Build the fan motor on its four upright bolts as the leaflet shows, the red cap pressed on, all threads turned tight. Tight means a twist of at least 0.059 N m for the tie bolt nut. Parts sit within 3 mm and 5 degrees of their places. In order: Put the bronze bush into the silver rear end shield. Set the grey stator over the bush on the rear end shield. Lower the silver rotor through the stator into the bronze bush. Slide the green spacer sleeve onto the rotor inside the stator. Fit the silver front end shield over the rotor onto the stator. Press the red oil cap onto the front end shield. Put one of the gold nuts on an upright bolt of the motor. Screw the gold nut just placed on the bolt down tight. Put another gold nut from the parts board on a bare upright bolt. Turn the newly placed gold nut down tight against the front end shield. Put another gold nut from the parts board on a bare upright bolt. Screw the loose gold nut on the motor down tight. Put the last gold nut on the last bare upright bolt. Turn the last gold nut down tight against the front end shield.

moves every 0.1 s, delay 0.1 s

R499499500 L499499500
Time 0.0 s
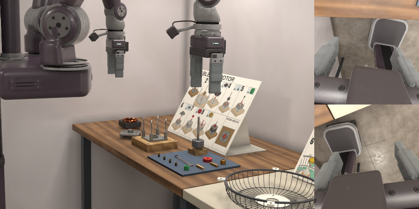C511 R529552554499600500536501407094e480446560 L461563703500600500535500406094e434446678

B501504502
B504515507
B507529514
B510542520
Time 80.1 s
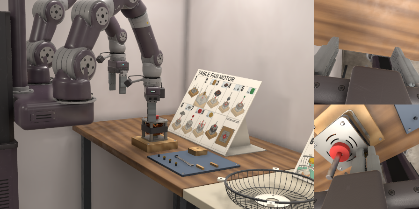C511 R494604693500600499511499401007e470491659 L458588764500600500549500413094e422482729

R500499499500560500500
R500499499500559499500
R500499499500560499500
R500499499501560500500
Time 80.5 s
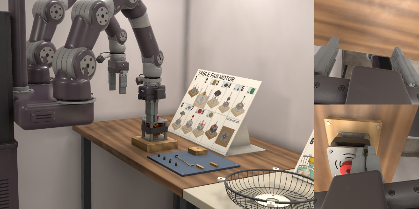C511 R495604693500600499421499438007e470491659 L458588764500600500549500413094e422482729

R500499499501559500500
R500499499500560500500
R500499499500556500500
R500499499500534499500
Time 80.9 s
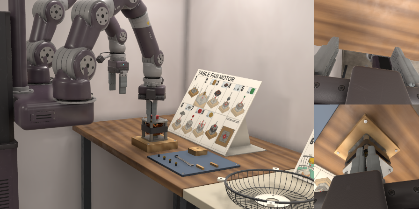C511 R495604693499600499402499522007e470491659 L458588764500600500549500413094e422482729

R500499499500513499500
hold
hold
R500499499500475500510
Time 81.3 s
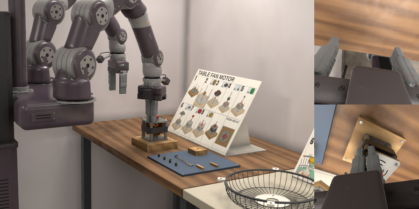C511 R495604693500600499409500542007e470491659 L458588764500600500549500413094e422482729

R500499499500450500506
R499499499500441500500
R499499499500440500500
R499499499500441500500
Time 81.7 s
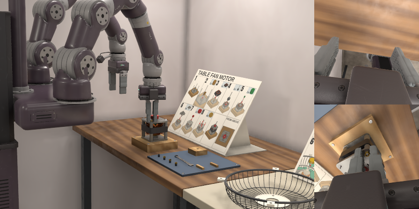C511 R495604693500600499404500473013e470491659 L458588764500600500549500413094e422482729

R499499499500440500500
R500499499500440500500
R500500498500440500500
R500500498499440500500
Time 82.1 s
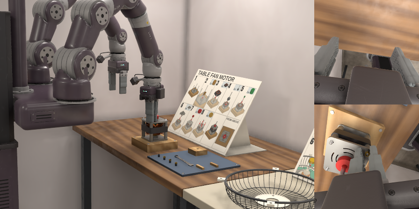C511 R495604693500600499451499413013e470491659 L458588764500600500549500413094e422482729

R499499499499440500500
R499499500500440500500
R499499499500440500500
R500499498500440500500
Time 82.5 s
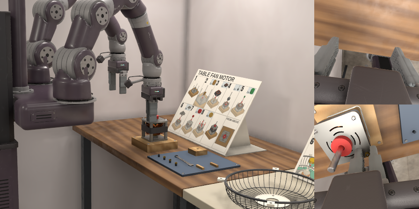C511 R494604693500600499547499412013e470491659 L458588764500600500549500413094e422482729

R500499499500439500500
R500499499500441500500
R499499499499440500500
R499499499499441500500
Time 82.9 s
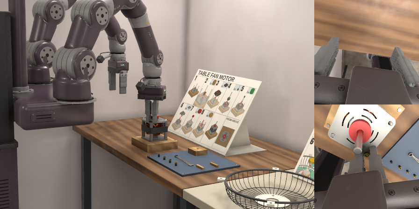C511 R495604693500600500598500482013e470491659 L458588764500600500549500413094e422482729

R500499499500440500500
R500499499500440500500
R499499499500441500500
R499499499500440500500
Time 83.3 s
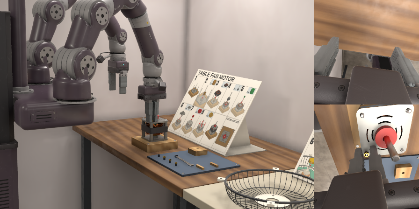C511 R495604693500600499575501566013e470491659 L458588764500600500549500413094e422482729

R500499499500440500500
R500499499500439500500
R500500499500449500487
R499500499501491500500
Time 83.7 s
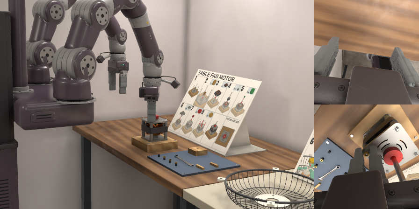C511 R495604693499600499496501600012e470491659 L458588764500600500549500413094e422482729

R499499499501535500500
R499499499500556500500
R499499499500560500500
R499499499500560500500
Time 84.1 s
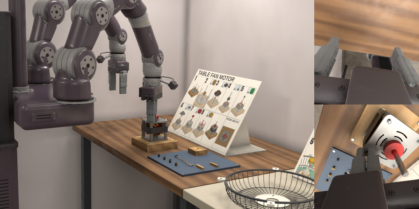C511 R495604693500600499544501590007e470491659 L458588764500600500549500413094e423482729

R499499499500560500500
R499499500500560500500
R500499500501559500500
R500499500501559500500
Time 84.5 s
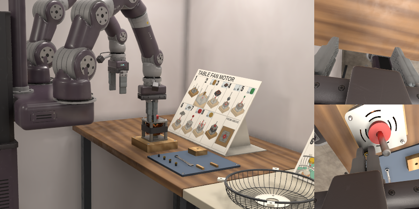C511 R495604692500600499595501533007e470491659 L458588764500600500549500413094e422482729

R500499500500559500500
R500499500500560500500
R500499500501560499500
R500499500501560499500
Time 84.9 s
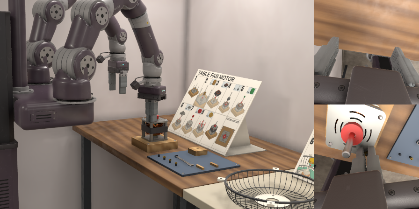C511 R494604692500600499578500437007e470491659 L458588764500600500549500413094e422482729

R500499499501559500500
R500499499501560500500
R500500499500560500500
R500499499500560500500
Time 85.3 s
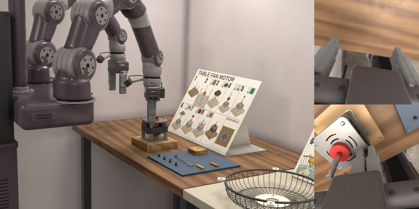C511 R494604693500600499500499400007e470491659 L458588764500600500549500413094e422482729

R500499499500560499500
R500499499501560499500
R500499499501560499500
R500499499501560500500
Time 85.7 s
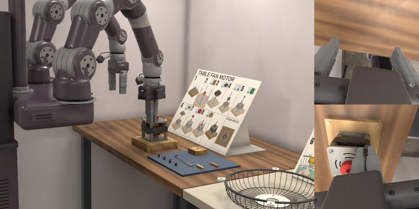C511 R494604693500600499429499430007e470491659 L458588764500600500549500413094e422482729

R500499499500560500500
R500499499500560500500
R500499499500555500500
R500499499500534500500
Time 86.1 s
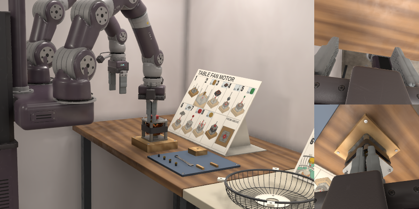C511 R495604693499600499403499522007e470491659 L458588764500600500549500413094e422482729

R500499499500512499500
hold
hold
R499499499500475500510
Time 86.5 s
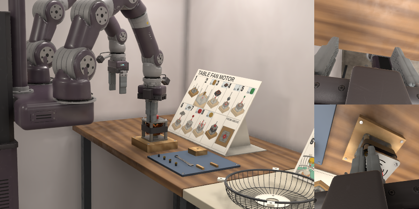C511 R495604693500600499409500542007e470491659 L458588764500600500549500413094e422482729

R499499499500450500506
R500499499500442500500
R500500499500440500500
R499500499500440500500
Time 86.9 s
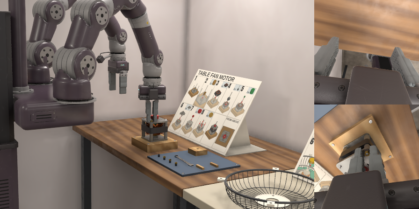C511 R495604693500600499404500473013e469491659 L458588764500600500549500413094e422482729

R499499498500441500500
R499499498500440500500
R500499499500440500500
R500499499499440500500e503498503 Le500501500
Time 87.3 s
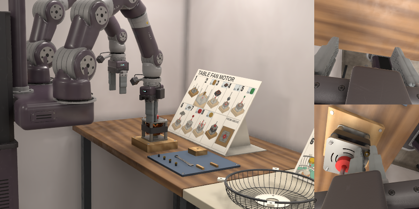C511 R494604693500600499461500408013e469491659 L458588764500600500549500413094e422482729

R500499499499440500500
R499499499500440500500
R499500499500441500500
R500499499500440500500
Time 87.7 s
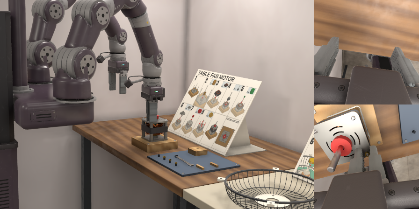C511 R495604693500600499548499412013e470490659 L458588764500600500549500413094e422482729

R500499499500440500500
R500499499500441500500
R499499499499440500500
R499499499499441500500
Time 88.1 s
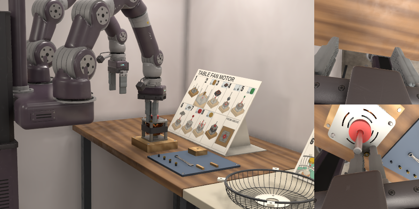C511 R495604693500600500596500472013e470490659 L458588764500600500549500413094e422482729

R499499499500440500500
R500499499500440500500
R500499499500441500500
R500499499500440500500
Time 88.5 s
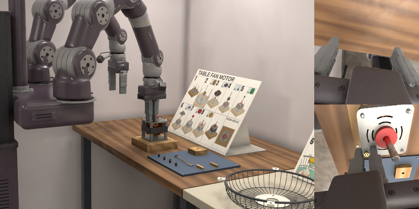C511 R495604693500600499575501566013e470490659 L458588764500600500549500413094e422482729

R499499499500441500500
R499499499500440500500
R500499499500449500487
R500500499501490500500
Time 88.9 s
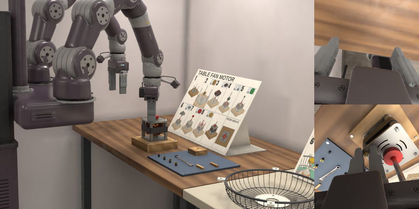C511 R494604693499600499496501600013e470490659 L458588764500600500549500413094e422482729

R500500499501535500500
R500500499500556500500
R500500499500560500500
R500500499500560500500
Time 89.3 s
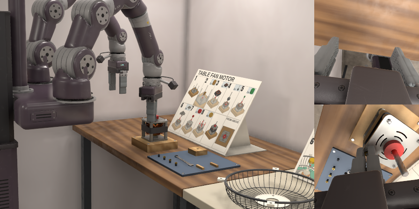C511 R495604693499600499543501590007e470490659 L458588764500600500549500413094e422482729

R500500499500560500500
R500500499500559499500
R500500499500560500500
R500500499501559500500
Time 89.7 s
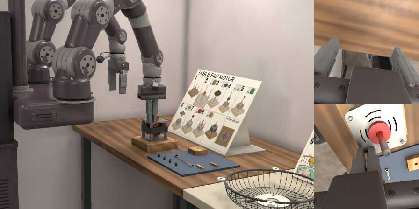C511 R495604693500600499598500522007e470490659 L458588764500600500549500413094e422482729

R500500499500559500500
R500500499500560500500
R500500499500561500500
R500500499500560499500
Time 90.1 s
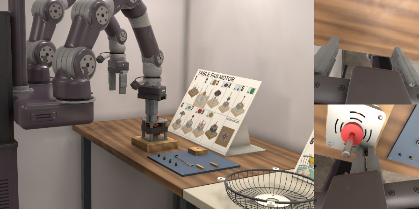C511 R495604693499600499578500437007e470490659 L458588764500600500549500413094e422482729

R500500499500559499500
R500500499501559500500
R500500499501560500500
R500500499500560500500
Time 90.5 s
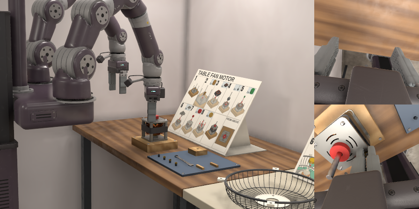C511 R494604693499600499500499400007e470490659 L458588764500600500549500413094e422482729

R500500499500560500500
R500500499500560499500
R500500499500560499500
R500500499500560500500
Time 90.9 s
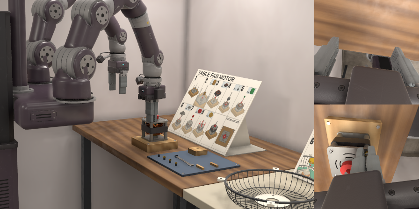C511 R495604693500600499421499438007e470491659 L458588764500600500549500413094e422482729

R500500499501559500500
R500500499501560499500
R500500499500556499500
R500500499500535500500
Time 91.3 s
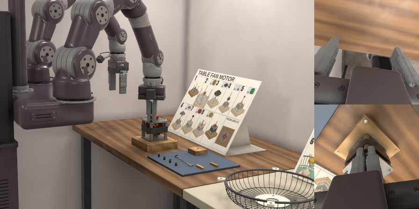C511 R495604693500600499402500522007e470491659 L458588764500600500549500413094e422482729

hold
R500500499500502500500
hold
hold
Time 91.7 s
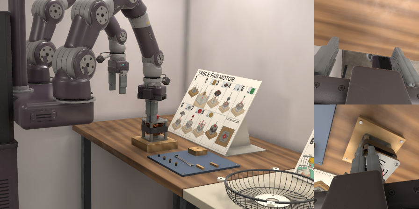C511 R495604693499600499409500542007e470491659 L458588764500600500549500413094e422482729

R500500499500474500510
R500500499500449500506
R499499499500440500500
R499499499500440500500
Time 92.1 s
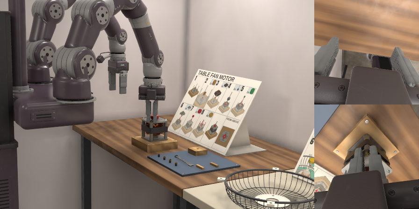C511 R495604693499600499400499507013e470491659 L458588764500600500549500413094e422482729

R499499499500441500500
R500499499500440500500
R500499499500439500500
R500499499500440500500
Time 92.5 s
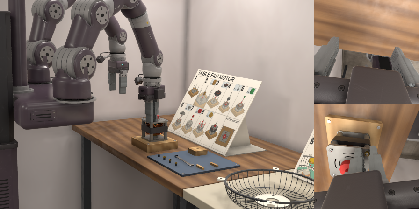C511 R495604693500600499441499419013e470491659 L458588764500600500549500413094e422482729

R499499499500441501500
R499499499500440501500
R500499499500439500500
R500499499500440500500
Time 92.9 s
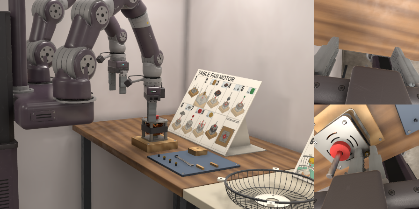C511 R495604693500600499527499404013e470491659 L458588764500600500549500413094e422482729

R499499499500440500500
R499499499500440500500
R500499499500440500500
R500499499500441500500
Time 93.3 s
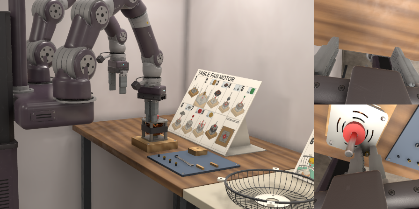C511 R494604693500600499592500462013e470490659 L458588764500600500549500413094e422482729

R500500499500441500500
R499500499500440500500
R499499499500440500500
R499499499500440500500
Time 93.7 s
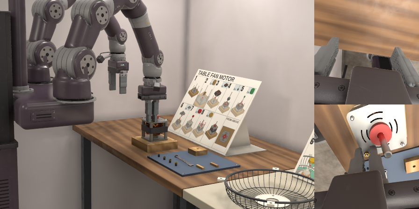C511 R495604693499600499588501548013e470491659 L458588764500600500549500413094e422482729

R500499499500441500500
R500499498500439500500
R500499499501440500500
R499499499501449500487
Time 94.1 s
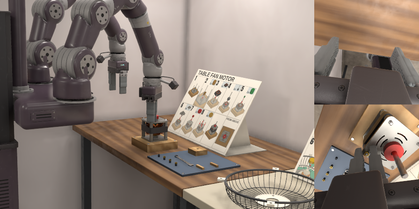C511 R495604693499600499517501599013e470491659 L458588764500600500549500413094e422482729

R499499499500490499500
R500499499500534499500
R500499499500556500500
R500499499501561500500
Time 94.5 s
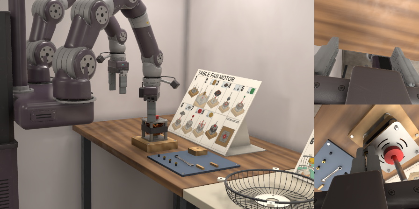C511 R495604693500600499510501599007e470491659 L458588764500600500549500413094e422482729

R500499499501561500500
R500499499500560500500
R500499499500560500500
R500499499500560500500
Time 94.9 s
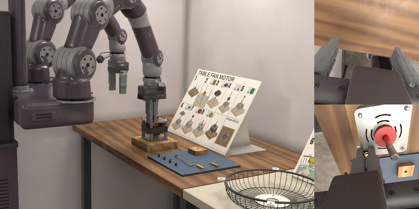C511 R495604693500600499590501544007e470491659 L458588764500600500549500413094e422482729

R500499499500561500500
R500499499500560500500
R500499499501560499500
R500499499501560499500
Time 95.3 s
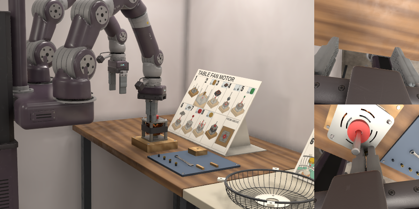C511 R495604693499600499590500457007e470491659 L458588764500600500549500413094e422482729

R500499499500560500500
R500499499500560500500
R500499499500560500500
R500499499501560500500
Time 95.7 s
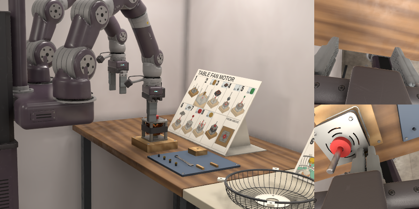C511 R494604693500600499522499402007e470491659 L458588764500600500549500413094e422482729

R500499499501559499500
R500499499500560499500
R500499499500561500500
R500499499500560500500
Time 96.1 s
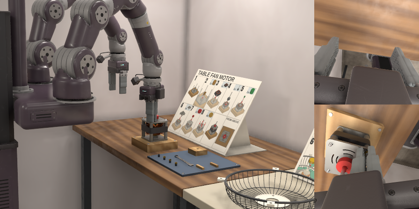C511 R494604693499600499437499422007e470491659 L458588764500600500549500413094e422482729

R500499499500559500500
R500499499500559499500
R500499499500559499500
R500499499501555500500
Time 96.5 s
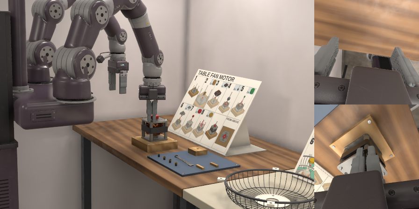C511 R494604693499600499400499500007e470491659 L458588764500600500549500413094e422482729

R500499499501536500500
hold
hold
hold
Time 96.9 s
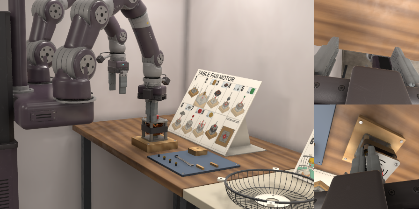C511 R494604693499600500409499542007e470491659 L458588764500600500549500413094e422482729

R500499499500475500510
R500499499500450500506
R499499499500441499500
R499500499500441500500
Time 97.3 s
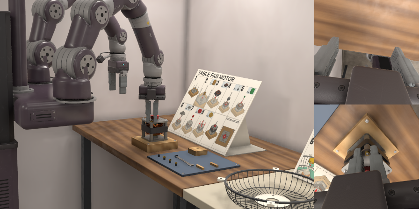C511 R495604693499600499400499496013e470491659 L458588764500600500549500413094e422482729

R499499499500440500500
R500499499500439500500
R500499499500440500500
R500500499500440500500
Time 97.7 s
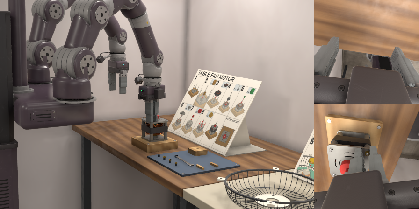C511 R495604693500600499441499419013e470491659 L458588764500600500549500413094e422482729

R499499499500440500500
R499499498500441500500
R499499499500440500500
R500499499500440500500
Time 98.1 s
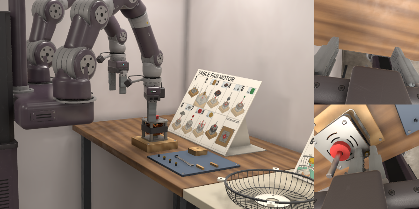C511 R495604693500600500526500403013e469491659 L458588764500600500549500413094e422482729

R500499499499440500500
R500499499499440500500
R499500499500440500500
R499500499500441500500
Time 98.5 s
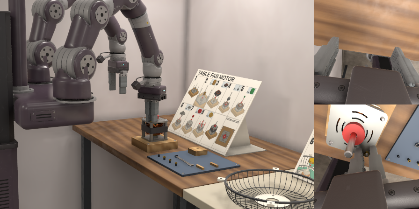C511 R495604693500600499592500461013e470491659 L458588764500600500549500413094e422482729

R499499499500440500500
R500499499500439500500
R500499499500440500500
R500499499500440500500
